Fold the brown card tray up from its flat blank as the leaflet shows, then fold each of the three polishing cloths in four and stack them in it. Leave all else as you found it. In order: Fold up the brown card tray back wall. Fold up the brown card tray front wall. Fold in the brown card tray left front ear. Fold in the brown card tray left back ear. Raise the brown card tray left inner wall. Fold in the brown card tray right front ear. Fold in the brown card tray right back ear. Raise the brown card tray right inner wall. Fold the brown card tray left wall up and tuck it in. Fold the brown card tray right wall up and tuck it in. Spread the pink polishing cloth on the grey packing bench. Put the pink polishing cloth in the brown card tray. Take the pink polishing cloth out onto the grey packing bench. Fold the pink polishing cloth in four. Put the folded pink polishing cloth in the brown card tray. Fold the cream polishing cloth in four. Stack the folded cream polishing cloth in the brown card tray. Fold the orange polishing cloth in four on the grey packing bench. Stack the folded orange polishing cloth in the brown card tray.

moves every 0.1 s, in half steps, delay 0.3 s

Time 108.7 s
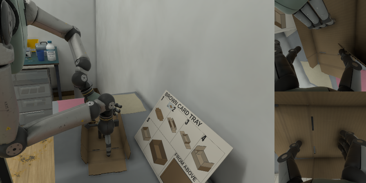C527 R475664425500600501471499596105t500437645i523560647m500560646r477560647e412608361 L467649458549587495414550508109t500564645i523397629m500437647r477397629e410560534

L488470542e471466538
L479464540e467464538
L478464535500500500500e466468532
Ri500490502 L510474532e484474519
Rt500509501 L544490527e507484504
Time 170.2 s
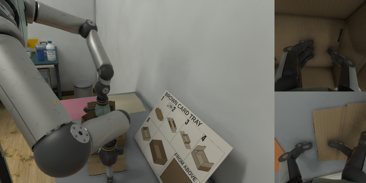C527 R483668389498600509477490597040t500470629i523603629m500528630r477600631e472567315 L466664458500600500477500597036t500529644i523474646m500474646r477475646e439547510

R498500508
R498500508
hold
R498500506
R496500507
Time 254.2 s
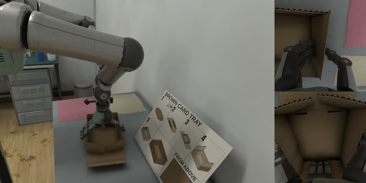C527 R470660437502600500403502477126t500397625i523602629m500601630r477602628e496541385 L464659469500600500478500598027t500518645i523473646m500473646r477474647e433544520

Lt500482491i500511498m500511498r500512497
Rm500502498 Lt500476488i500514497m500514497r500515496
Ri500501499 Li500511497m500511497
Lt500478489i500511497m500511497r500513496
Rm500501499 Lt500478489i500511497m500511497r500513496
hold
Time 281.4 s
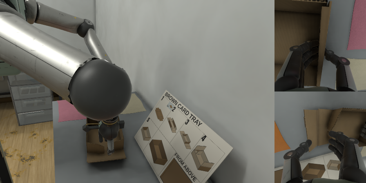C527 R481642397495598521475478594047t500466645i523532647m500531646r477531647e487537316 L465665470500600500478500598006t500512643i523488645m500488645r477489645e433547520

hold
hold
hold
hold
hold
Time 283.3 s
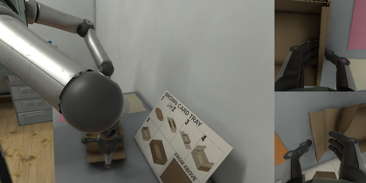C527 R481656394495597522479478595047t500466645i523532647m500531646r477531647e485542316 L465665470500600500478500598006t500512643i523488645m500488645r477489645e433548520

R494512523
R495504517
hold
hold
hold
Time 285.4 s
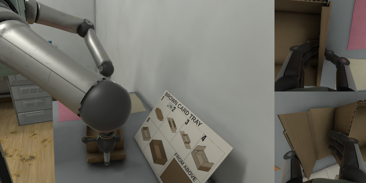C527 R478662405496597522479477595048t500466645i523531647m500531646r477531647e489549327 L465665470500600500478500598006t500512643i523488645m500488645r477489645e433548519

R496496513504500501500t500503499
R497494512506500502500t500503499
R497492510508500502500
R495492509510500503500
R496492507508500502500r500501500
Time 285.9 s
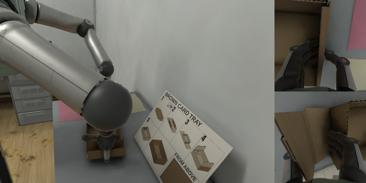C527 R478661408495597525479475594046t500467645i523531647m500531646r477531647e489550328 L465665470500600500478500598006t500512643i523488645m500488645r477489645e433548520

Rt500501500
R499496502502500501500
R499498502
Rt500500501
hold
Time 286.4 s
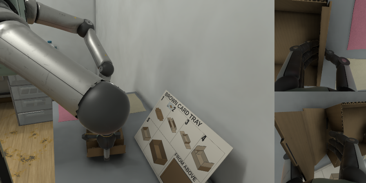C527 R477660409493595530479469593046t500468644i523531647m500531646r477531647e488549325 L465665470500600500478500598006t500512643i523488645m500488645r477489645e433548520

R497498503502500501500
R496494507506500502500e501494496
R496490507508500500500
R498488508508500500500
R498490506506500502500
R498490506506500502500
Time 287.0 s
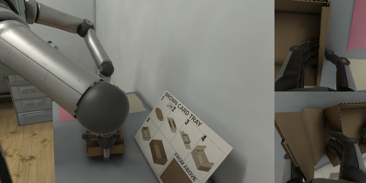C527 R477659410493594534480466592046t500467645i523531647m500531646r477531647e488548323 L465665470500600500478500598006t500512643i523488645m500489645r477489645e433548520

R498490506508500502500
R496490505510500503500t500497500i500503500m500503501r500503500
R496490505515500504500
R496488505519500505500t500498499i500502500m500502500
R499488502522500504500t500495499i500505500m500504500r500505500
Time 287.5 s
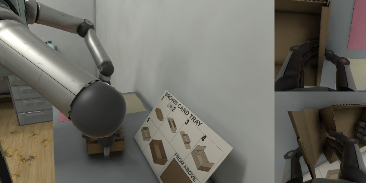C527 R477656412491591541480458588048t500466645i523532647m500532647r477532647e486548320 L465665470500600500478500598006t500512643i523488645m500488645r477489645e433548520

R499488504522500504500t500498499i500501500m500501500r500501500
R499490502522500504500t500496499i500504500m500504500r500503500
R498490501521500506500t500495500i500504500m500504500r500504500
R498490501521500506500r500503500
R500488500522500504500t500494500i500506500m500505500r500506500
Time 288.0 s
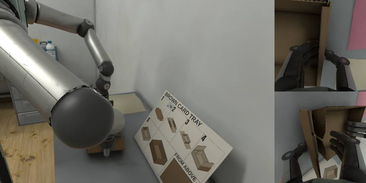C527 R477653413488581557482442579057t500461645i523535647m500535647r477535647e481547312 L465665470500600500478500598006t500512643i523488645m500488645r477489645e433548520

R500488500524500504500t500498500i500502500m500502500r500502500
R500488500524500504500t500496500i500505500m500505500r500505500
R499490502521500506500t500496500i500505500m500505500r500505500
R498490501521500506500t500497500i500504500m500504500r500504500
R500488500522500504500t500496500i500505500m500505500r500505500
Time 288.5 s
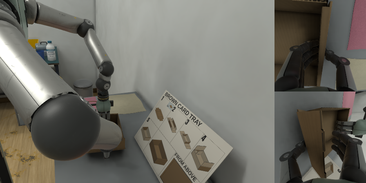C527 R477650413484566574486425564071t500452645i523541647m500541647r477541647e476548307 L465665470500600500478500598006t500512643i523488645m500489645r477489645e433548520

R498488499520500503500t500499500i500502500m500503500r500502500
R500490500518500503500t500496500i500505500m500505500r500505500
R498490501517500505500t500501500i500501500m500501500r500502500
R497490503515500504500t500498500i500504500m500504500r500505500
R499490504515500504500t500501500i500501500m500501500r500501500
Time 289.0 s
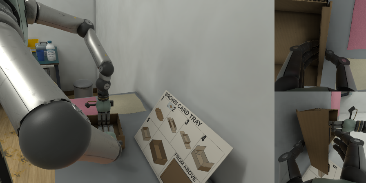C527 R477647413482552583488415551082t500447645i523546647m500547647r477546647e474550305 L465665470500600500478500598006t500512643i523488645m500489645r477489645e433548520

R498490506512500501500t500498500i500505500m500505500r500504500
R496492507508500502500t500497500i500505500m500505500r500505500
R497492512504500501500e506500508
R496494513
R496496513t500501501
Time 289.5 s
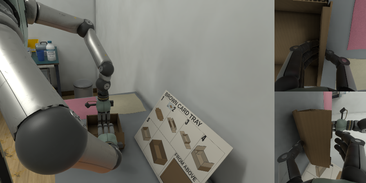C527 R476645413480541589491409540091t500443644i523551647m500551647r477551647e472552305 L465665470500600500478500598006t500513643i523488645m500489645r477489645e433548520

R494498513t500503501
R495498511t500504501 L498514501
hold
Rt500504501 L498512501
R499498504t500504501
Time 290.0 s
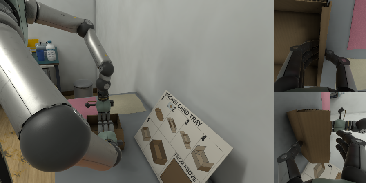C527 R476644416480541589491409540094t500441645i523553647m500553647r477554647e474552306 L465665470500600500478500598006t500513643i523488644m500489645r477489645e433547519

Rt500505501
hold
hold
Rt500505501
R499500504502500501500t500505500
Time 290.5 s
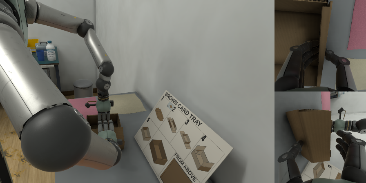C527 R476644416480541589491409540093t500443645i523553647m500553647r477554647e474552306 L465665470500600500478500598006t500513643i523488644m500489645r477489645e433547519

R498500506
R497498510
R497496510t500503500
R497496510
Rt500502500
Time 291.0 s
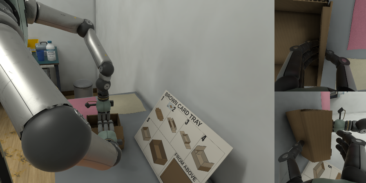C527 R476644417480541589491409540090t500445645i523553647m500553647r477554647e474552306 L465665470500600500478500598006t500513643i523488644m500489645r477489645e433547519

R498498508
R498498508
R496498507t500502501
R496498507
R498500508
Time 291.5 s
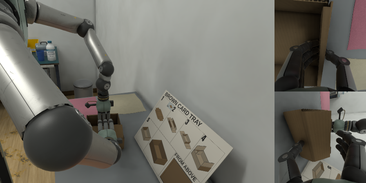C527 R475643418480541589491409540091t500445645i523553647m500553647r477554647e474553307 L465665470500600500478500598006t500513643i523488644m500489645r477489645e433547519

R498500508t500502501
Rt500503500
hold
R498498501
hold
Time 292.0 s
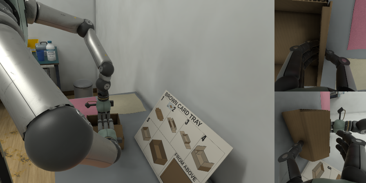C527 R475644419480541589491409540093t500443645i523553647m500553647r477554647e474553307 L465665470500600500478500598006t500513643i523489644m500489645r477489645e433547519

hold
Rt500504501
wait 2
R499500502500500500500i500498500m500498500r500498500
R500502500498500499500t500505500i500499500m500499500
R500502500496500499500t500516500i500493500m500493500r500493500
R498504499496500499500t500521499i500491500m500490500r500490500
R498506501496500499500t500530497i500486500m500485500r500486500
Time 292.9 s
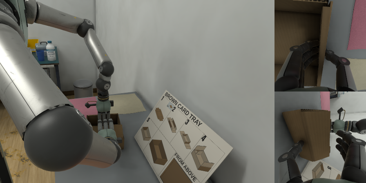C527 R476644418480542589491409541090t500445645i523552647m500553647r477553647e474553307 L465665470500600500478500598006t500513643i523489644m500489645r477489645e433547519

R499506502494500498500t500527495i500486499m500486499r500486499
R499504504494500498500t500524495i500487499m500487499r500487499
R498504506496500499500t500519495i500489498m500489498r500489498
R499504504496500499500t500507499i500495500m500496500r500495500
R499504504496500499500t500496502i500498500r500499500
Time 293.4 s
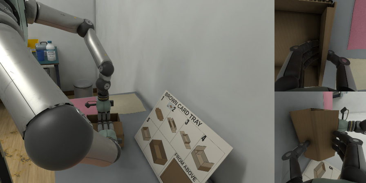C527 R476645418481546587490411545050t500470643i523538647m500537646r477538646e474552307 L465664470500600500478500598007t500514644i523489644m500489644r477490644e433547520

R496504505496500499500t500484504i500505501m500506501r500506501 L496512501
R496504505496500499500t500489504i500500501m500500501r500500501
R496504505494500498500t500488502i500503501m500502500r500503501
R497504503494500498500t500495501i500499500m500498500r500498500
R498504501496500499500t500498500i500499500 L498512501
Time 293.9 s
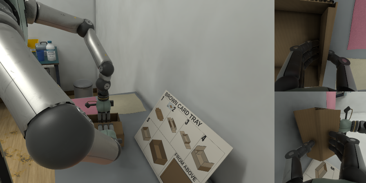C527 R476647417481550585489413548046t500469644i523533646m500534646r477534646e475552307 L465665470500600500478500598007t500514644i523489644m500489644r477490645e433547519

R498506501496500499500t500506499i500497500m500498500r500497500
R498508499494500498500t500508499m500498500
R500506500492500498500m500498500r500498500
R499504504487500496500t500506499i500497499m500497499
R497502510479500494500t500505499i500496499r500498499
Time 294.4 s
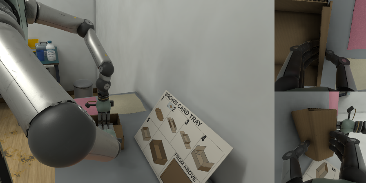C527 R476648417482553583488415552050t500464645i523533647m500532646r477532646e475552308 L465665470500600500478500598006t500513643i523489644m500489645r477489645e433548519

R495502511474500495500m500497500r500497500
R495502511472500494500t500504500i500496500
R495502511472500494500m500498500
R495502511473500493500t500504500m500498500r500498500
R495504511473500493500i500497500m500498500r500498500
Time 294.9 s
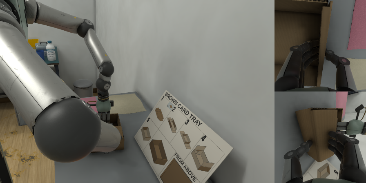C527 R476650418484567572486426566042t500470644i523530646m500530646r477530646e478550310 L465665470500600500478500598006t500513643i523489644m500489645r477489645e433548519

R496506513472500494500t500504499m500498500r500498500
R496506513472500494500m500498500e534496551
R496506513472500494500t500502500m500499500
R494506513472500494500t500501500i500500501
R494508513474500495500t500500501m500501500r500501500
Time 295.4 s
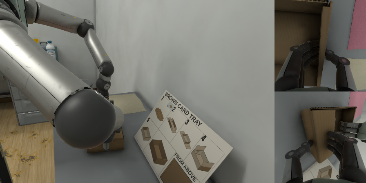C527 R475651420489585551482447583037t500472644i523527646m500527646r477527646e485548319 L465665470500600500478500598006t500513643i523489644m500489644r477490645e433548519

R494510513475500493500i500501500
R497510512473500493500t500500501i500501500r500502500
R497508512472500494500r500501500
R497508512472500494500t500501500i500501500
R497510510472500494500m500501500
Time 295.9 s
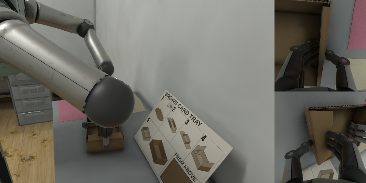C527 R475653421494595529480470593039t500470645i523527646m500527646r477528646e492549335 L465665470500600500478500598006t500513643i523489644m500489644r477490645e433548519

R498510508475500493500
R498506506483500495500
Rr500501500
R498502501
L496512501
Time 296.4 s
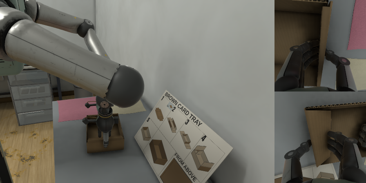C527 R475654422499600508478492597042t500468645i523528646m500528646r477528646e496549353 L465665470500600500478500598006t500513643i523489644m500489645r477489645e433548519

hold
hold
R498506501498500499500t500506499i500498500m500499500r500498500
R498510501494500500500t500508498i500497500m500498500r500497500
R498514501494500500500
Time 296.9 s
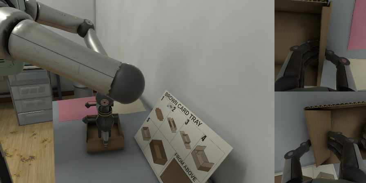C527 R475654422499600508479492597043t500468645i523528646m500528646r477529646e496549354 L465665470500600500478500598006t500513643i523489644m500489645r477489645e433548519

R498514501496500499500m500498500
R498516501496500499500t500508499i500498500m500497500r500497500
R498516501496500499500t500508499i500497500m500497500e499504518
R498514501496500499500t500509498r500497499
R498512501496500499500t500510498i500496500m500497500r500496500
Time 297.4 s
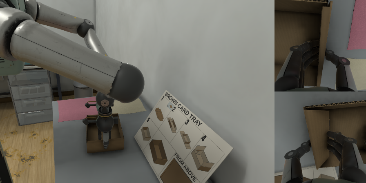C527 R475657422499600503478497598037t500471644i523526646m500526646r477526646e496551357 L465665470500600500478500598006t500513643i523489644m500489645r477489645e433548519

R498512501t500511497i500496499m500496499r500496499
R498512501i500496499m500496499r500496499
R498510501t500512497i500496499m500496499r500496499
R498510501i500496500m500496500
R498508501t500512497i500496500m500496500r500497500
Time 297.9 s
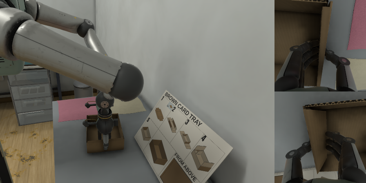C527 R475660421500600500478500598027t500476643i523521645m500521645r477521645e496552360 L465665470500600500478500598006t500513643i523489644m500489645r477489645e433547519

R498508501t500512497i500496500m500496500r500496500
R498508501t500513496i500495499m500495499r500495499
R498510501t500513496i500494499m500494499r500495499
R498510501t500514496i500493498m500493498r500494499
R498510499
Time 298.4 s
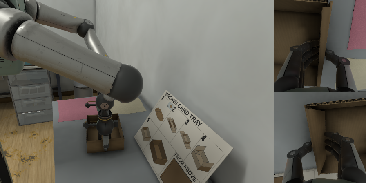C527 R475661420500600500478500598022t500479643i523519646m500519646r477519645e496552359 L465665470500600500478500598006t500513643i523489644m500489645r477489645e433547519

Rt500515495
Ri500493498m500493498r500494498
Rt500515495r500493498
hold
Rt500516494i500492498m500492498r500493498
